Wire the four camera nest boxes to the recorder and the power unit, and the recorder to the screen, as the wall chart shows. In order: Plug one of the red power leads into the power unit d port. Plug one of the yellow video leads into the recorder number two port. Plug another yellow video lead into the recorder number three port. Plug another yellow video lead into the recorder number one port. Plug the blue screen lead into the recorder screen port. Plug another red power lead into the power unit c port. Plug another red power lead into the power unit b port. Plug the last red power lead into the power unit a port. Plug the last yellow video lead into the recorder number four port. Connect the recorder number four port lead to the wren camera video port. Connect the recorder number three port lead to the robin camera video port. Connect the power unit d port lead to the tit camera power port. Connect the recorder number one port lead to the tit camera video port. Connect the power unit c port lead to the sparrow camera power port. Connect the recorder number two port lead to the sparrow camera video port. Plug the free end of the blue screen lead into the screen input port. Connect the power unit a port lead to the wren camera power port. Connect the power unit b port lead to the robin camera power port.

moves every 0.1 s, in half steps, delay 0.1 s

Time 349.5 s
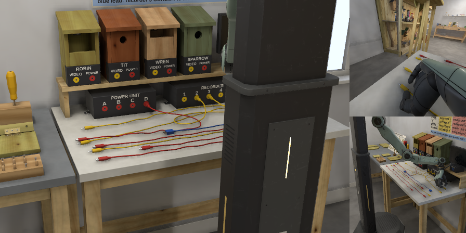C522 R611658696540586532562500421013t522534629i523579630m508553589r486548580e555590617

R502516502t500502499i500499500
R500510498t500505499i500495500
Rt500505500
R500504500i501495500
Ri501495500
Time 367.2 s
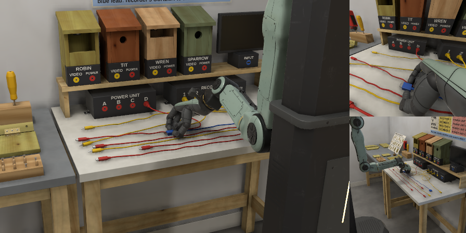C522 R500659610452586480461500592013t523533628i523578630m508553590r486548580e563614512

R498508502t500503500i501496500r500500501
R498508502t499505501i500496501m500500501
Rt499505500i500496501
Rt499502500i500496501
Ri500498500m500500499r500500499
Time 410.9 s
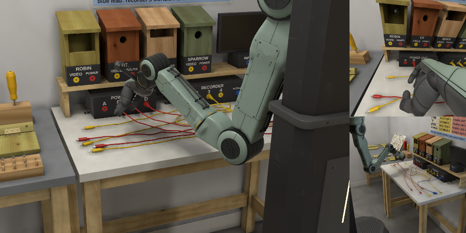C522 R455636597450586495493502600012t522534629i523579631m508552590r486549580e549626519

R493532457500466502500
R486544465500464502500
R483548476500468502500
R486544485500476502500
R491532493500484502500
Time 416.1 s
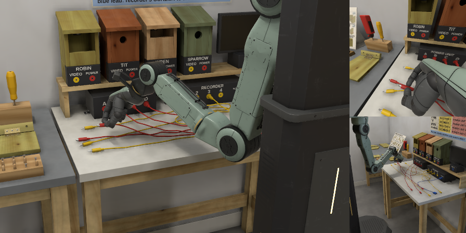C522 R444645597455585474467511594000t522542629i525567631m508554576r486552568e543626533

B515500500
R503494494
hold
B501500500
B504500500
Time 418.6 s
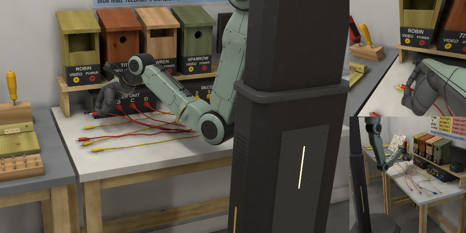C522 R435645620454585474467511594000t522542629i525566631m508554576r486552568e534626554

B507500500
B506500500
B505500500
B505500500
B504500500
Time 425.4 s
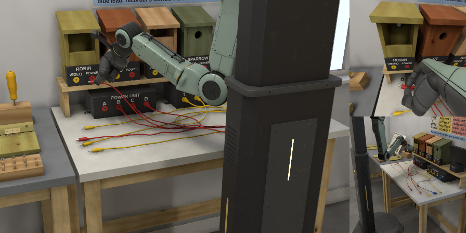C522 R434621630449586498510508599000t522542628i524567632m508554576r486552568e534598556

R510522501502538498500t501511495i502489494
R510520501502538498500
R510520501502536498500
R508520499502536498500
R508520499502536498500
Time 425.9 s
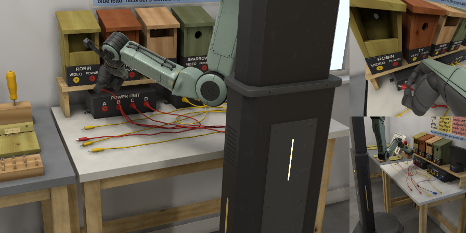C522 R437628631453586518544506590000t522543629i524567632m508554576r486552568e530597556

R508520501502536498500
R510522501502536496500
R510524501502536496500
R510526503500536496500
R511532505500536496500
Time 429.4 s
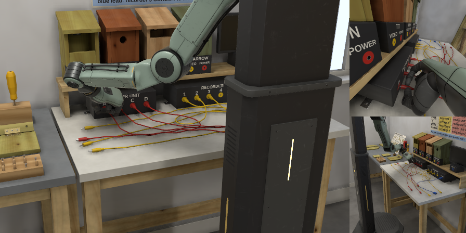C522 R441651642484587546594500533000t521543628i529567632m508554576r486552568e499585569

R493500511t506520489i503479486m500500499
R494500515
R492498517
R492498519
R492498519
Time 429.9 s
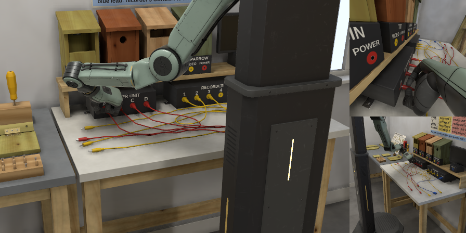C522 R440651643484588545594500533000t519543628i525567632m508554575r486552568e497584570

R492498517
hold
R495498511
R497498506
hold
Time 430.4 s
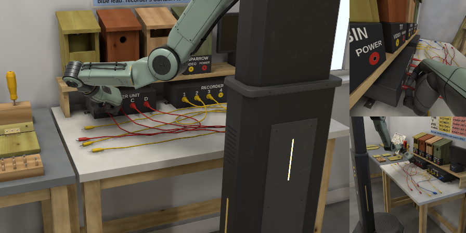C522 R440651644484588546594500534000t519543628i525567632m508554575r486552568e497583571

hold
hold
R498498504t503510495i502489493
R500498500t499500500i500499500
R502502496t500499500i500501500
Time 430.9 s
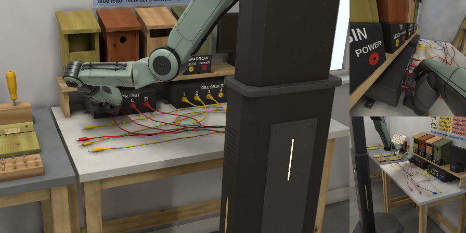C522 R440651644484587546594500533000t519543628i524567632m508554575r486552568e498584570

R505504487
R507508477t500499500i500501500
R509512471t504504499i501495497m500499514r501497512
R506508481t505512496i503487493m500499511r501497509
R502502496t504513495i502487493m500500504r500499503
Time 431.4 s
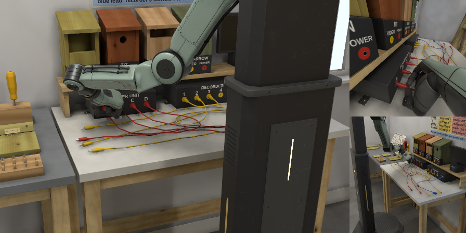C522 R441653639484587546594500533000t521543628i525566631m508552583r487549574e500586568

R498500502t502509496i501491495m500500496
Rt502510495i502489494r500500497
R496496504t502509496i502490495m500500496r500501497
R495494509t502511495i502488493m500500496r500501497
R491494513t502513493i501486491r500501497
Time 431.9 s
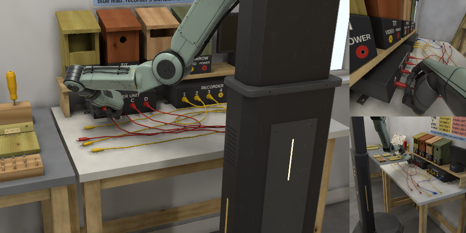C522 R441653639484588545594500533000t521546628i525565631m508553580r487550571e500586568

R490496517t504515492i503484490m500501497r500501497
R488496519t505517491i504482489
R486496520t505518490i504481487m500501498r500501498
R490498515
hold
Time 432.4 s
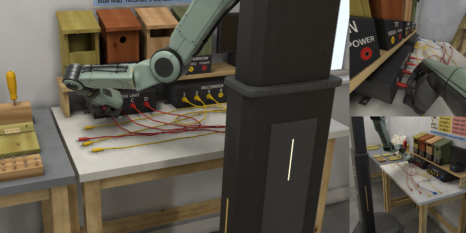C522 R441653641484588546594500533000t520547627i525565631m508554576r487551568e499585569

R491498511
R493498507
R495498507
hold
hold
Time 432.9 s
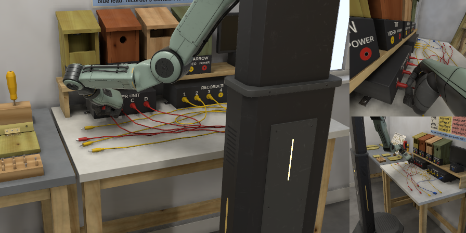C522 R441653640484588546594500533000t520547627i525565631m508554576r487551568e499585569

R494498505t505515492i504483489m500500501r500500501
R496498502t503504498i501495495m500499506r500498505
Rt502492502i499509499m500499510r500497509
R496496502500498500500t502487504i498513500m500499510r500500508
R500490498500494500500t502486504i498514501m500500503r500499507
R507482487500490500500t501492501i499507501m500500503
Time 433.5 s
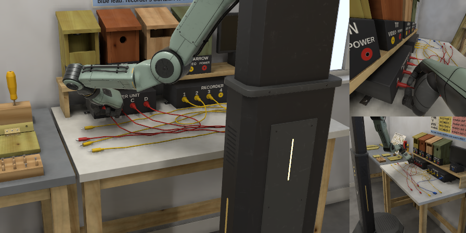C522 R440652641483587546594500534007t522538630i524575630m508552586r487550576e500586568

R511472475500484500500t500498499m499500503
R516464462502478500500i500499500
R519460452502474500500t500501499
R520458445500470500500
R522462441500468500500
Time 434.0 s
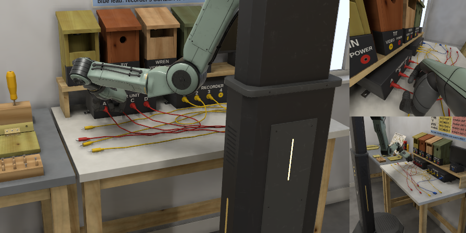C522 R443643631475587542586500552013t522533629i523579631m507552589r487548579e517594559

R519468437502466500500
R517474440502464502500
R518482444500462502500
R516490446500462500500
R512496450502462500500
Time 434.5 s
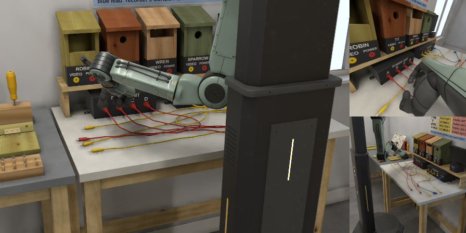C522 R448635614462587531563500577013t522534629i523579631m507552589r487548579e538599551

R513498454500462502500
R513500456500462502500
R513500456500462502500
R513502454500462502500
R513504452500462502500
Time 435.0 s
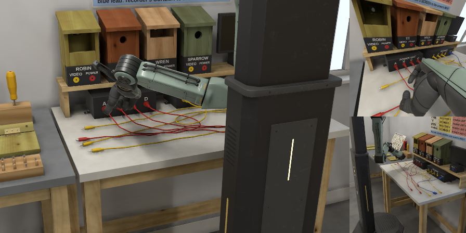C522 R450635602453587518535500594013t522534629i523579631m507552589r487548579e554599548

R514506448498464502500
R514508444498464502500
R513514440500462502500
R508526445500462502500
R499544456498462500500
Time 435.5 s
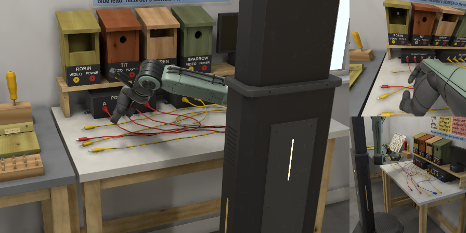C522 R454637584449586499496499600013t522534629i523579631m507552589r487548579e575595546

R490552467498466500500
R488548481498474502500
R489538491498482502500
R492524497500490500500
R496512498500494500500
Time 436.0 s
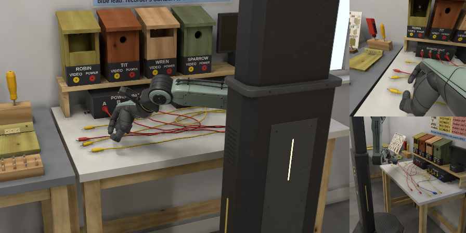C522 R452649577451586485471500596013t522534629i523579631m507552589r487548579e577594544

R498504500
hold
hold
R485506496500502500500
R473514493
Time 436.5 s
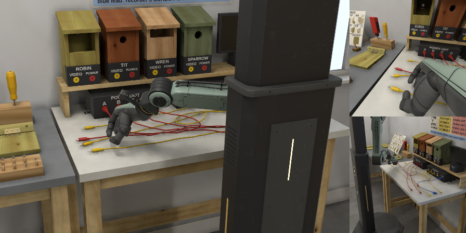C522 R451650577451586484469500595013t522534629i523579631m507552589r487548579e577594544

R463524490500504500500
R458530489500504500500
R469528491
R485522496500502500500
R496518498
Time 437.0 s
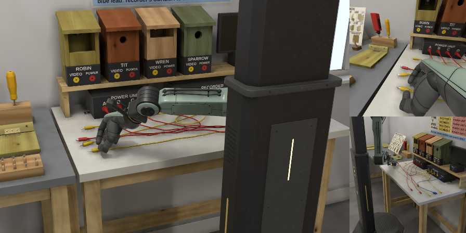C522 R442656574451586485471500596013t522534629i523579631m507552589r487548579e567597547

R500516500t500501500i500498500
R500512500t500504500i501495500
R500506500i501495500
Rt500504500i501495500
Ri500495500
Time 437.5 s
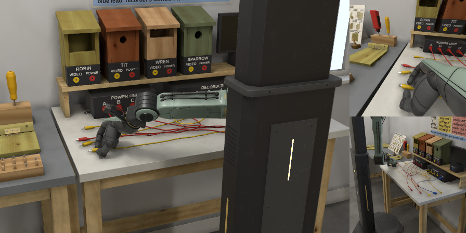C522 R441660574450586486472500596008t523536628i524575631m507552589r487548579e566597547

Ri500495500
Rt499502500i500495500
Rt499502500i501495500
Rt499503500i501495500
Rt499504501i500495500
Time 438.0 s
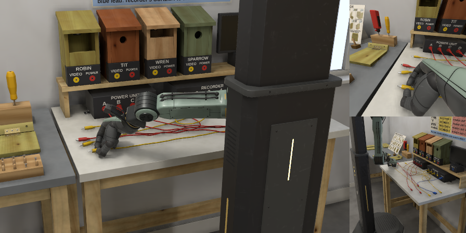C522 R441660574450586486472500596001t523540628i525568631m507552589r487548579e566597547

Rt499502499i500497498
R502498502t500506497i501494496m501500497r500500497
R502492502500502500500t500510495i502490494m501500496r500500496
R506474501500506500500t501509497i502491496
R512460503500510500500t500506498i501494498m500500496r500500497
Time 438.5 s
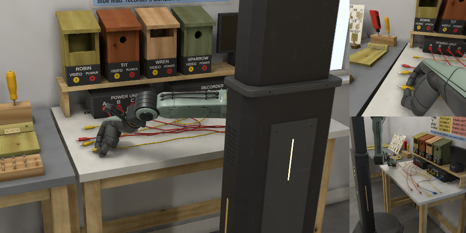C522 R442658574450586486474500596000t522541628i525565630m508552586r487548576e567597547

R519454504500516500500t501505498i501496498m500500496r500500497
R521452504500522500500t501506497i501495497m500500496r500500497
R519462504500520500500t501507497i501494496m500500496r500501497
R513476505500514500500t500508497i501493496m500500496r500501497
R508486503500510498500t500509496i501492496m500500496r500501497
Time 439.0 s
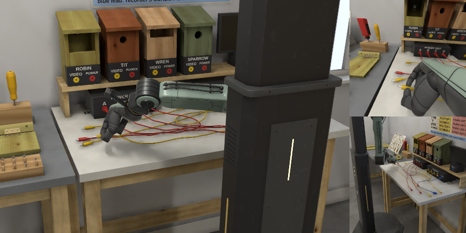C522 R447647576448585495489500599000t523541629i525565631m508552580r487549572e569597549

Rt500508496i501493496m500501497r500501497
R500498500t501505498i501496498
R500500500500500500500m500501499r500501498
Rr500502499
hold
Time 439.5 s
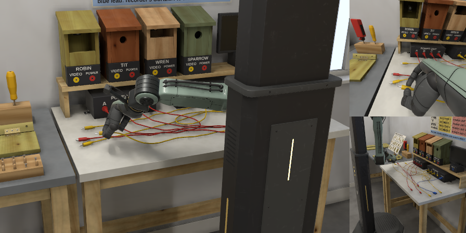C522 R447645576449586496493500600000t522541629i525566631m508554576r487551567e568597549

hold
R505482511500504500500
R511464525500510500500
R522458550498518498500
R531464575496526498500i501495497
R536474588496532498500
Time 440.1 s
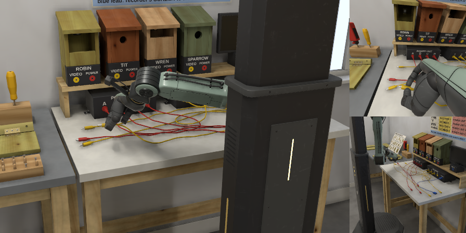C522 R451638585449586500503502600000t523541629i525566631m508554576r487552567e568597547

R537482592496534498500t500506497i501494497
R537488592498534498500t500507497i501493497
R539492592498536498500t500508496i501492496
R543494592498536498500t501509496i501491495
R544494590498534498500t501510495
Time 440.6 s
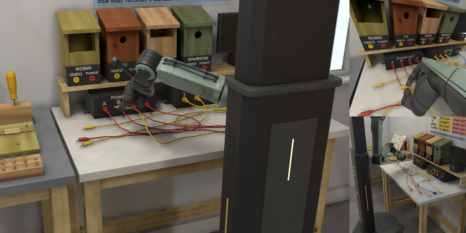C522 R462634610451587512534506594000t522541629i525565631m508554576r487552567e561598543

R550494587496534498500i502491495
R552494587496534498500
R556496584498534498500
R560496582498532500500
R563498579498532500500
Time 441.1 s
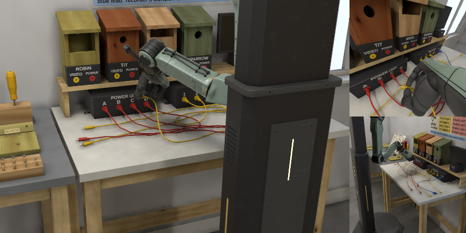C522 R475633632456588521559510580000t522541629i525565631m508554576r487552567e554599544

R567498577498530498500
R571500573498530498500
R572500570498530500500
R576500568498528500500
R580502563498526500500
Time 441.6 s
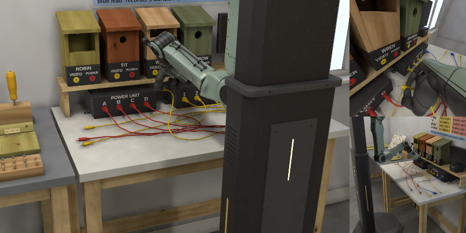C522 R497632655463588530580514559000t522541629i525565631m508554576r487552567e546599550

R581504559498526500500
R585506555498524500500
R590508548500522500500
R593512542500520498500
R594514534500518498500
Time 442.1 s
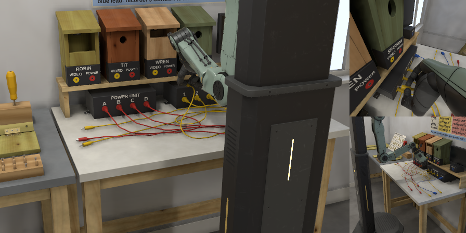C522 R518634669468588535590516541000t522541629i525565631m508554576r487552567e544599556

R597516525500516500500
R599520519500512500500
R597526519500510500500
R588540526500510500500
R572552532500510498500
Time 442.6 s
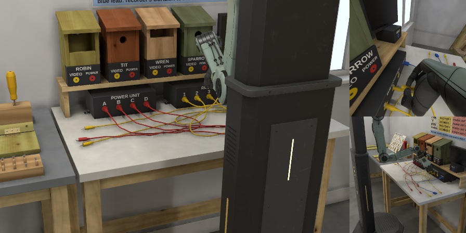C522 R548640676472588538594518529000t522541629i525565631m508554576r487552567e546598559

R544554533
R518546530
R504530520502502498500
R499516510
Rt501508496i501492495
